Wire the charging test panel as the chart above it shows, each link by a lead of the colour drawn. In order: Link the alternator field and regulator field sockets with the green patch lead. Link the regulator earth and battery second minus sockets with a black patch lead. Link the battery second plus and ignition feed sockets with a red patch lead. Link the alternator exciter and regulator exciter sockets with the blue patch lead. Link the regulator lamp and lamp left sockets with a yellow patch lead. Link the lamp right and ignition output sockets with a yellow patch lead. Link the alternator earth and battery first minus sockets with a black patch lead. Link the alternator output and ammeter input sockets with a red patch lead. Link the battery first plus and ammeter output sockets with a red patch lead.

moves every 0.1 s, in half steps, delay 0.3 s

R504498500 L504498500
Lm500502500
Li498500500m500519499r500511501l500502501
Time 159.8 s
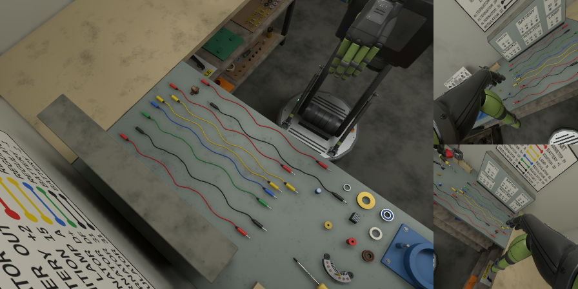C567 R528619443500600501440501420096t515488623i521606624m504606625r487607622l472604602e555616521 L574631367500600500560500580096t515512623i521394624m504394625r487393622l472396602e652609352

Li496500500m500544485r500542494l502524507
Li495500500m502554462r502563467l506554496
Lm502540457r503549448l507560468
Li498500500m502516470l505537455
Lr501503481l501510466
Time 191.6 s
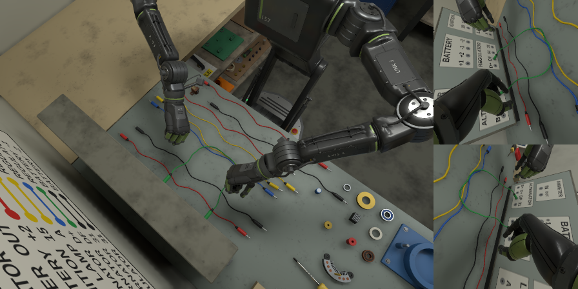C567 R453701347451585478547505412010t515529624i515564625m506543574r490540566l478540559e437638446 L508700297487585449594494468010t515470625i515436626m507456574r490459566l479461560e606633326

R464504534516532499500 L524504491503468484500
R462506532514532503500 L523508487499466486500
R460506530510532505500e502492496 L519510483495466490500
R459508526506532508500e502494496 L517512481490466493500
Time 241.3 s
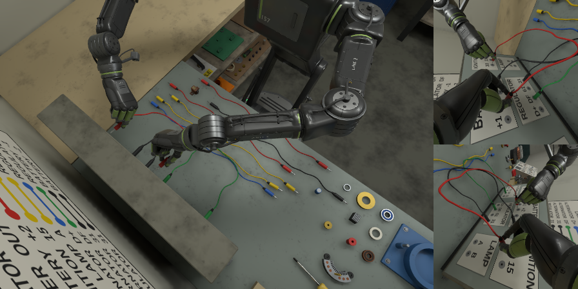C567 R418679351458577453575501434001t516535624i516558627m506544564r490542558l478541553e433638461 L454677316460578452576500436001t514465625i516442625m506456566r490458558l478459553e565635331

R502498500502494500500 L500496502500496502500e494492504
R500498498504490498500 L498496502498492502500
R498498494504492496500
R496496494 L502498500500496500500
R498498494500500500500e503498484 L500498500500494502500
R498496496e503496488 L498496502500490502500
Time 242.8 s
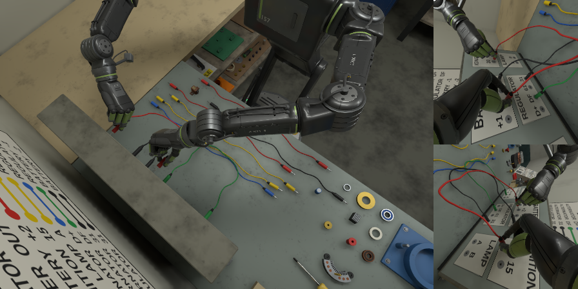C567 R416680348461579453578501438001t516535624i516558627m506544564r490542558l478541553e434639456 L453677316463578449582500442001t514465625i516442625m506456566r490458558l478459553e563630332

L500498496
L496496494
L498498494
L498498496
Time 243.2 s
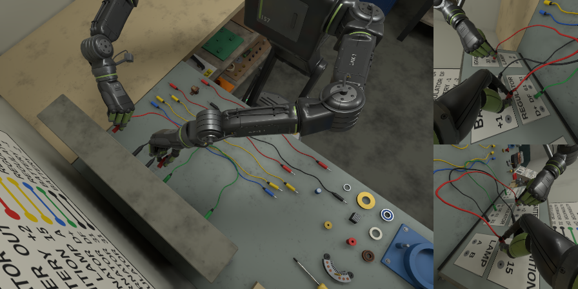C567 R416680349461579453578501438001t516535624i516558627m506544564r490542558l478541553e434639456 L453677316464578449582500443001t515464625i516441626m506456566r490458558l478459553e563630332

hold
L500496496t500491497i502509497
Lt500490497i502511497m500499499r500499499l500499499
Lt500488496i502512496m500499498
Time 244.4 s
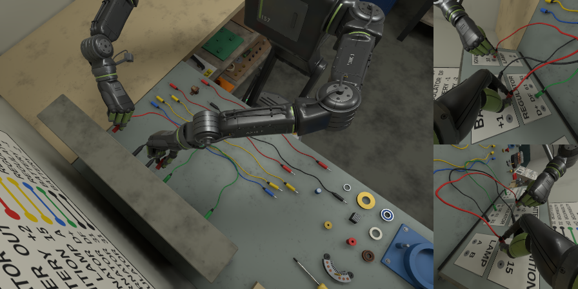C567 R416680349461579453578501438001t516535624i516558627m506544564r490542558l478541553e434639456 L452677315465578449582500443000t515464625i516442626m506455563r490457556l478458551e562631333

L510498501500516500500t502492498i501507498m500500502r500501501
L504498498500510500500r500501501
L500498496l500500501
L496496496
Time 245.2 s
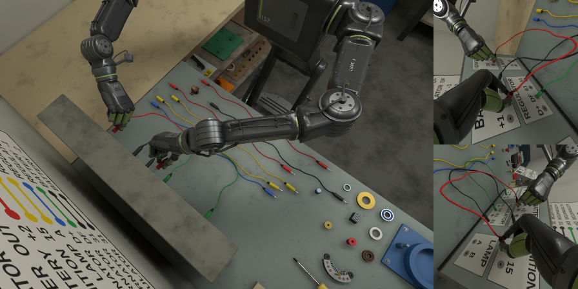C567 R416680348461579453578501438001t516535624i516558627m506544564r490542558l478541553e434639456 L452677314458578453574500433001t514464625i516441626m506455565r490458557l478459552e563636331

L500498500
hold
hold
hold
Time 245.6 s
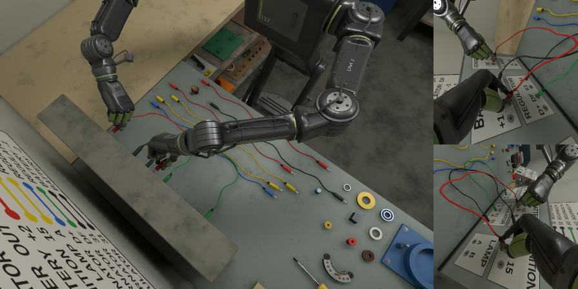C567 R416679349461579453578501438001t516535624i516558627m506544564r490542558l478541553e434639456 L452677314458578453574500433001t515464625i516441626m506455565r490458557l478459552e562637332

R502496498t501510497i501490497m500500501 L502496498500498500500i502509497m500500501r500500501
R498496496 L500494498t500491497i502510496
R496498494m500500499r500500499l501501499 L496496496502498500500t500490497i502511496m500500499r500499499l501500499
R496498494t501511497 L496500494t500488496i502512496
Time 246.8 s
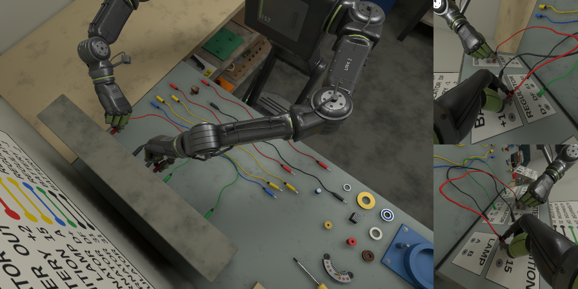C567 R415679347461579453579501438000t516537624i516558627m506545563r489543556l478542551e435639453 L450677312459579454575500434000t516464625i520442626m506455563r490457556l478458551e559638333

R502500498t500516494i497481492
Rt501517493i499479491
hold
hold
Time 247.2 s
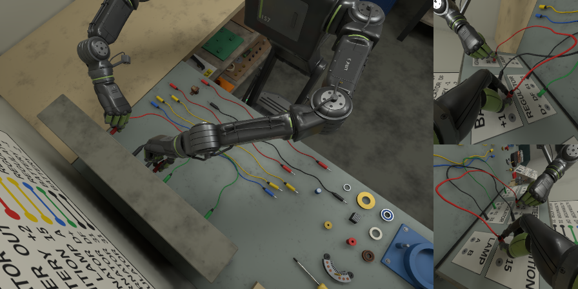C567 R414679347461579453578501438000t517537624i520558627m506545563r489543556l478542551e435640453 L450677312459579454575500434000t515464625i516442626m506455563r489457556l478458551e559638333

Ri496478491 L500498496
Rt500514495i494479491 Lt500485495i503515494
Rt500505499i499493498 L504498498498500502500t500494498i501506498
R504498498502502498500t501499500i503500500 L506500500498502502500t500501500i500499500
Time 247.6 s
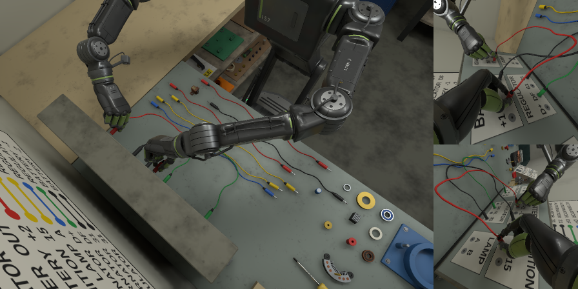C567 R414679346461579452578501438000t518537623i525557627m506545563r489543556l478542551e435640453 L450677312459579454575500434000t515463625i516442626m506455563r489457556l478458551e559638333

R508500502t501497500i499504500 L510500505t500503500i499497500e504498496
R510502509t501497500i501503500 L513500511t500503500i499497500e510490497
R519502519 L523502521
R527502529t498498501i496501500m500498511r501497510l501497508 L530502532t500496500i501505500m500501511r501503510l501503509
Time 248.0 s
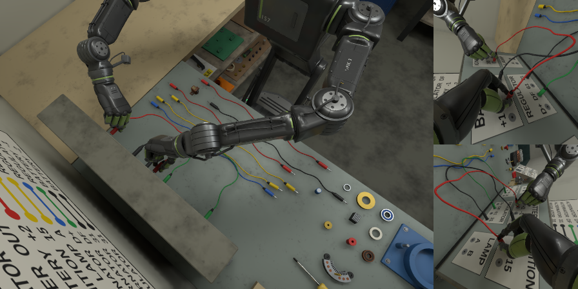C567 R414679346461580454578501437002t517535624i525559627m506545563r489543556l478542551e435639453 L450677312458578453574500433002t515465625i516441626m506455563r489457556l478458551e560638333

R519496521i490496498 L523496523t501491498i502509498m500501510r501502509l501503508
R506498506t499509498i493486495m500499507r500499507l500499506e500492496 Lt502481494i503519493m500500505r500501505l501501504
R500498496t501521493i499476490m500501499r500501499l500501499e503494490 L500500498t499500500i499500500m500500502r500500502l500500502
R496498492t500503499i499498499m500500501r500500501l500500501 L496502494m500500502
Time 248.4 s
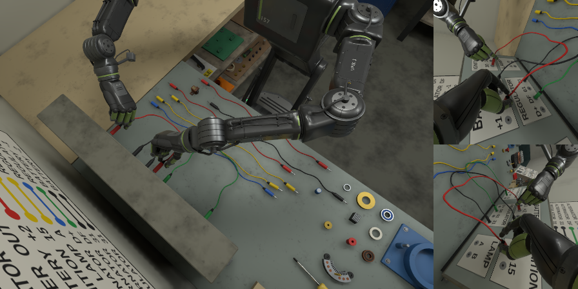C567 R418680351461580454578501437005t517532624i523561627m507543569r490540562l479539556e434639458 L454678317458578453574500433001t515465625i516441626m506457569r490460562l479460556e565635331

R493500490t501510497i502491497m500500499r500500499l500500499 L495500488t500497499i500504499m500500501r500500501l500500501
R485498485t501520492i503482491m500500497r500500497l500501498 L489500479t501490497i502510497m500500497r500500497l500500498
R477500479t502524489i504478488m500500497r500500497l501501497 L487502475t501491497i502509497l501500497
R473502475t501523490i503479489m500500497r500500497l501501498 L484502467t499498500i500501500m500500497r500500497
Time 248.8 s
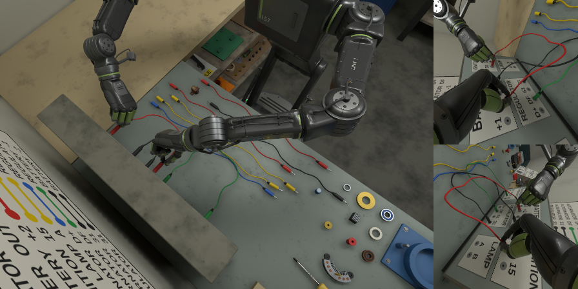C567 R417680350462580454578501437000t516536623i517552624m506543573r490540565l479539558e434638458 L454678316458578453574500433000t515462624i516444625m506457574r490460565l479461559e565635331

R473502475t500519492i501482491m500500497r500500497l501501498 L484506465i499500500m500500497r500500497l501500498
R477506479t501520492i503480491m500500497l500500498 L486506469t498500500i499500500m500500498r500499498l500499499
R475504479t501519492i503481491m500500497r500500497l500500498 L486506469i499499500m500500501r500499500
Rt500519493i502482492m500500497l500500498 Lr500500502l500500501
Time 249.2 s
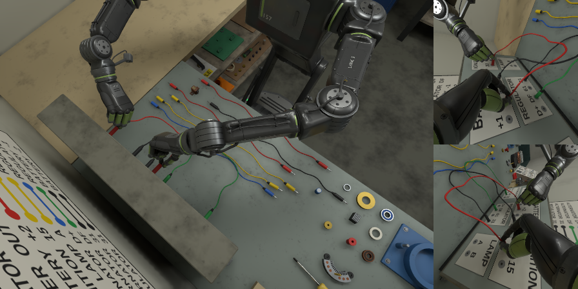C567 R416680348462580454578501438000t517538623i518552624m507543569r490540561l479540555e435640453 L453678314458578454574500433000t517461624i517447625m506456570r490460562l479461556e561638332

Rt501517494i503484493m500500497r500501498l500501498 Lm500500502
Rt501516494i503485493m500501498l500501498 Lt498498499i499500500l500500501
Rt501515495i503486494r499501499 Lt499496499i500502500
Rt500514495i502487494m500501499r499501499 Lt499494498i500504499m500500498r499499498l500500499
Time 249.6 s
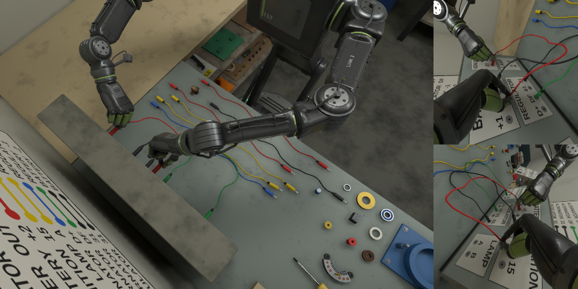C567 R416680348463581454578501438000t517537623i517552624m507544565r490540558l479541553e436641451 L452678314458578454574500432000t517461624i517447624m506456570r490459562l479460556e559639333

Rt499515495i501486494 Lt499492498i500505499m500500497r500500497l500500498
Rt499512496i500489495r500502499 Lt498493498m500500497r500500497
Rt500513496i502488495r500501500 Li499503499m500500497r500499497l501499498
Rt500515495i502487494m500500501 L488506467t498495499l500499498
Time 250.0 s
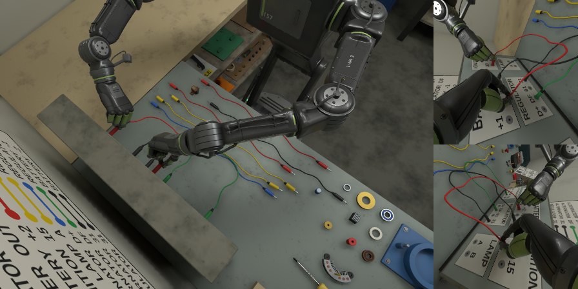C567 R416680348463581454579501438000t517537623i517552624m507545563r490542557l478542551e436641450 L452678314458579455574500432000t518461624i518448624m506456569r490459562l479460556e559639333

R475502479i502486494l500500501 Lt498496499i500502499m500499499r500499499
R485500487t500512496i502490496m500500502r500499501 L493502480t498498499i499500500m500500501r500500501l501500500
R500496502t499503499i500500499m500498504r500499502l501498503 L504496498t498503500i499495501m500500504r500500502l501502502
R511486511498504502500t499495501i499510501m500499508r500499505l500499504 L513486515498498502500t498508500i498490501m500500506r500501506l501502504
R519474517498506502500t498492501i498512501m500500505r500499504l501498506 L523470527t498509501i498489501m500500503l500501502e535458490
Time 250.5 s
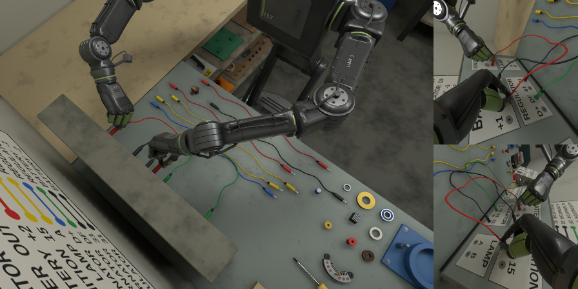C567 R416680348463581454578501438000t516537623i517552624m507545564r490543557l478542552e436641450 L452678314458578454574500432000t518461624i517447625m506456566r490458558l478459553e559639333

R529466528498514502500t499491502i498512502m500500503e494464538 L538464536t499507500i499491500m500500502r500501505l500500502
R536468538500528502500t499496501i499505501m500500502r500500502l501499504 L552468537i499497500m500500502r500500502l500500502
R532480538500536502500t500499500r500500502l500500502 L559486529500494502500r500500502
R524504531500536502500i500499500m499500502r500500502 L557514513500488500500m500500502l500500502
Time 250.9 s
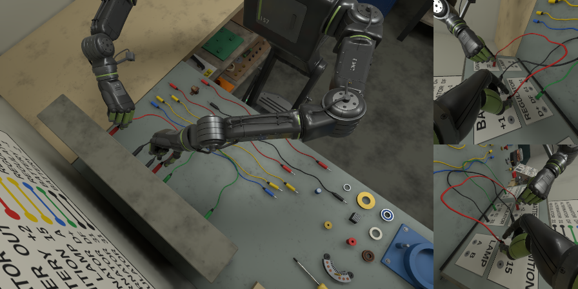C567 R417678349460580455576501435006t515532624i516562625m507544571r490541562l479539557e433638458 L454675317458578453574500433007t515469624i515437626m507456571r490460564l479461556e565633331

R517520525500536502500m499500502r500500502 L552530499500480498500
R513530523500538500500 L553538491500470498500
R511536525498538500500m500500501 L557542489500466500500
R511536529498536500500r500499501 L559544489500466500500
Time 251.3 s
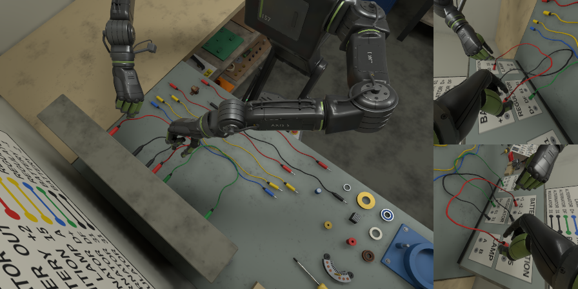C567 R423676358448579467557503418010t515529624i515565626m506543573r490541564l478539560e434628467 L467674322460577450578500438010t515471624i515435626m507456574r490460566l479461559e576626329

R509538528498536502500 L561544487500464500500
R509540526498536502500 L561542485498462502500
R507540526500536502500e499518484 L559538483498462502500
R507538528500536502500 L557538481500462502500
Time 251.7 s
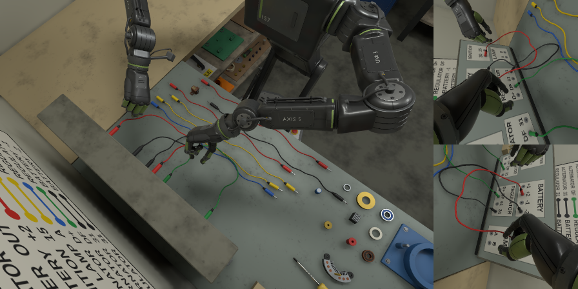C567 R424684365441579482532502405009t515529624i515564625m506543574r490540566l479539560e434627469 L479685320475578442591499459010t515471624i515436626m507456574r490460567l479461559e584624328

R507536528500534500500 L557534481500464500500
R507536528500532500500 L559532481498464500500
R504532530498532502500 L559528481498464500500
R504528532498532502500 L559526481498464500500e512512499
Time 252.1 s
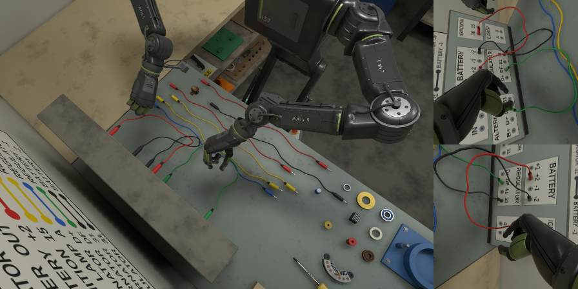C567 R425694371437578498505502400009t515529624i515564625m506543574r490540566l479539560e433632467 L493694316491577437599500487010t515471624i515436626m507456574r490460567l479461559e591633325

R504526532500530502500 L561522481498462500500
R506526532502530502500 L559520483500462498500
R506524532500530500500 L557518483500464498500
R504524532500530500500e501510484 L557516481498464500500
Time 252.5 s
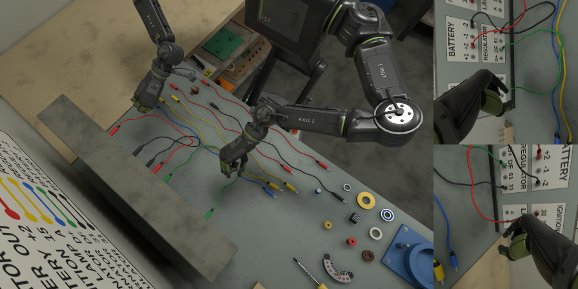C567 R426701378438577513481501402009t515529624i515564625m506543574r490540566l479539560e433637464 L507701311509577436599500514010t515471624i515436626m507456574r490460567l479461559e595638325

R504522530500528502500 L555518483498464500500
R505522528500528502500 L551518483500464500500
R505526528500528500500 L547522484500462498500
R503526524500528500500 L543524486498462498500
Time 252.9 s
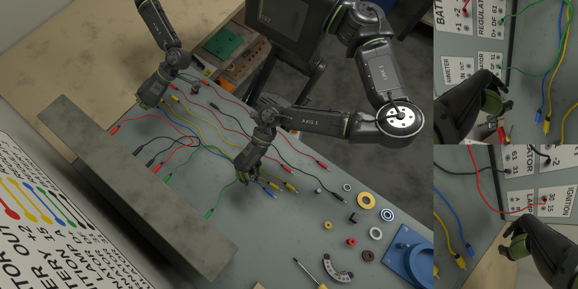C567 R427706386442577526460501409009t515529624i515564625m506543574r490540566l479539560e433640461 L520705307526577441591500541010t515471624i515436626m507456574r490460567l479461559e598641324

R501528518500524500500 L533530490498466500500
R501530510500518500500 L522532493500470500500
R502530504500510502500 L512534497500478500500e474516501
R502526502e505512484 L504536500500486500500
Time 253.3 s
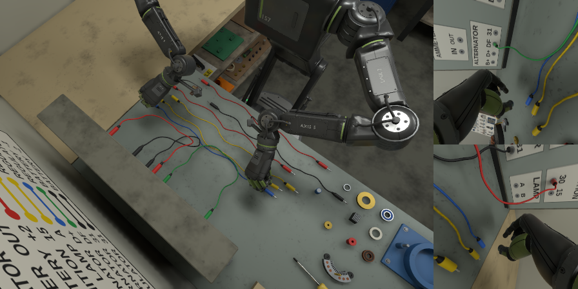C567 R428713392448577538441500419009t515529624i515564625m506543574r490540566l479539560e434644457 L531711304542576451576500565010t515471624i515436626m507456574r490460567l479461559e598645324

R500522502 L500528502500492500500
R500512500500500500500 L500518502
R502508500 L500508502
hold
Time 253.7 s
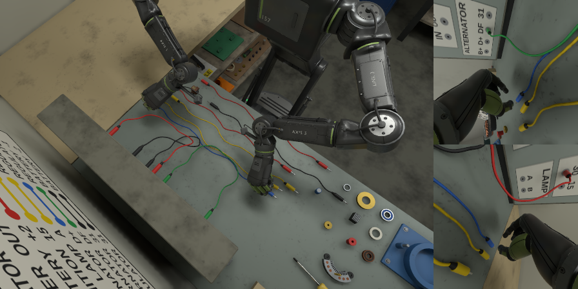C567 R428719393450576541436500423009t515529624i515564625m506543574r490540566l479539560e435648454 L533719304549576458565500576010t515471624i515436626m507456574r490460567l479461559e593649324

hold
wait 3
R498498504 L500498502
hold
hold
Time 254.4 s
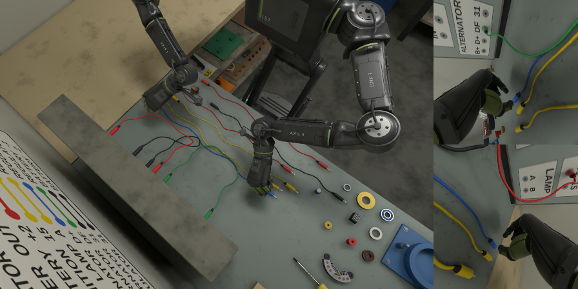C567 R428721392450576541436500423009t515529624i515564625m506543574r490540566l479539560e435649453 L533721304549576458565500576010t515471624i515436626m507456574r490460567l479461559e592650325

L500498502
hold
R502502502 L502502500
R504516504 L504512498500498500500
R506530506 L506520496
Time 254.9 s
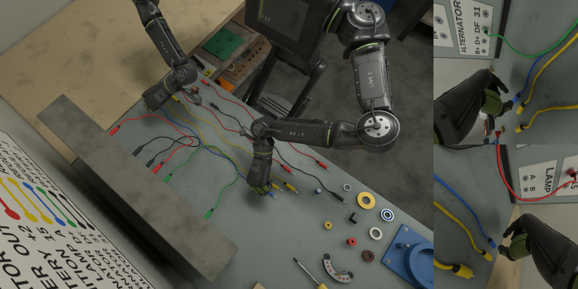C567 R427721393450576541436500423009t515529624i515564625m506543574r490540566l479539560e435649453 L532721304549576458565500576010t515471624i515436626m507456574r490460567l479461559e592650325

R504532506 L504524498
R502524504 L502522500
R500516502 L502516502
R500510502 L502510502
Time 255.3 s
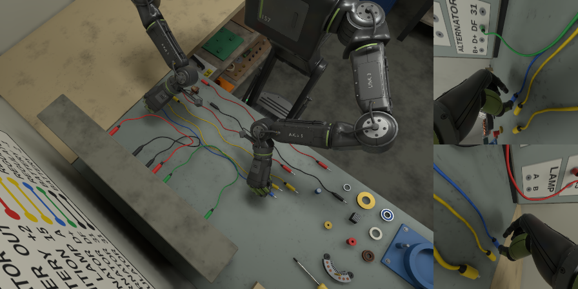C567 R428725393450576541436500423009t515529624i515564625m506543574r490540566l479539560e435651453 L533723303550576459564500577010t515471624i515436626m507456574r490460567l479461559e592652325

R502508502500498498500
Lt501500501
Rt502500500
R502508502500500498500
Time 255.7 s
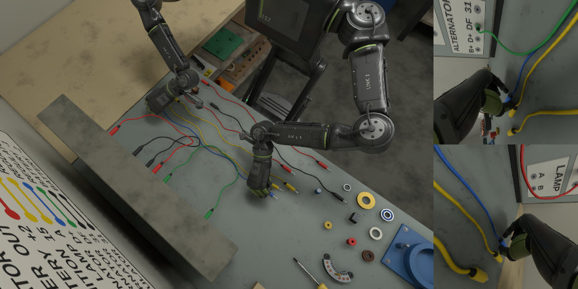C567 R428728393450576541436499423009t514529624i515564625m506543574r490540566l479539560e436654452 L533727303549576458564501577010t514471624i515436626m507456574r490460567l479461559e591654325

hold
Rt503501501i500501500 Lt502501500
L502508502t503501500
Rt503505500i501496500 Lt503494500i501505500
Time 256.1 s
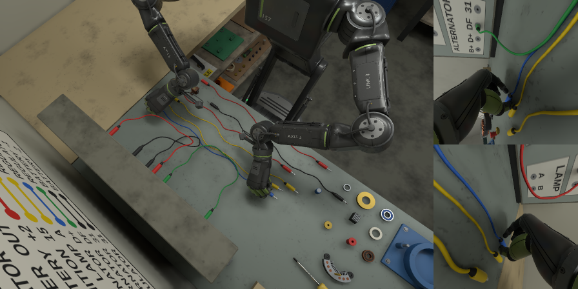C567 R428728393450576541436499423009t514529624i515564625m506543574r490540566l479539560e436654452 L533727303549576458564501577009t514470625i515436625m507456574r490460567l479461559e591654325

Rt502506500 Lt502494500
Rt502507500 Li501506500
Rt502506500i501494500 Lt501494500i501507500
Rt502506500i501494500 L504510504t501494500i501508500
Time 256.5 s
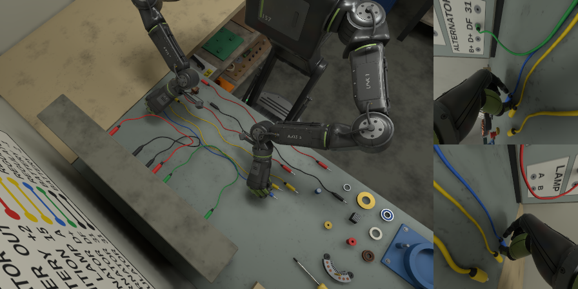C567 R428728393450576541436499423009t513530625i515564625m506543574r490540566l479539560e436654452 L533727303549576458564501577009t513471625i515436626m507456574r490460567l479461559e591654325

Rt502506500i501493500 Lt501494500i501509499
Rt501504499i501495499 Lt501496498i501508497r500500499
Rt502507497i502491497m500500498r500500498l500500498 Lt502492497i502512496m500500498r500500498l500500499
Rt502511496i502487495m500500497r500500497l501500497 Lt502489496i503515495m500500497r500500497l501500497
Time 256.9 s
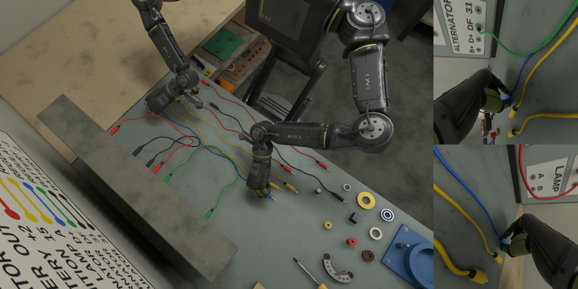C567 R428728393450577540436499423001t514536625i515561626m506543574r490540566l479539560e436654452 L533726303549576458564501577002t514464625i515439627m507456574r490460567l479461559e591654325

Rt502510496m500500497r500500497 Lm500500497r500500497
Rt501510497i502486496m500500497r500500497l501501497 Lm500500497r500500497l501499497
Rm500500497r500500497 Lm500500497r500500497
Rm500500497r500500497l500500498 Lm500500497r500500497l500500498
